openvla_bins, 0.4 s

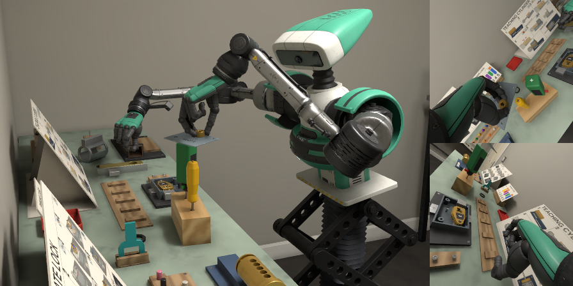R -274 30 1702, -12 99 -1, -18 -3 -98, 30, tips 16 16 107, 16 78 108, 6 44 74, -10 41 66, -22 39 59. L -35 -31 1251, 1 97 26, 100 -1 0, 15, tips 15 -32 124, 24 -61 125, 5 -62 126, -10 -43 55, -22 -42 50. Base. Camera 577, -1 -97 -26

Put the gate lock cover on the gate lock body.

128 128 128 128 128 128 78 128 128 128 128 128 128 128 128 128 128 128 128 128 128 128 103 104 194 129 168 140 1 126 129 129 128 128 128 128 128 128 128 128 128 128 128 128 128 128 128
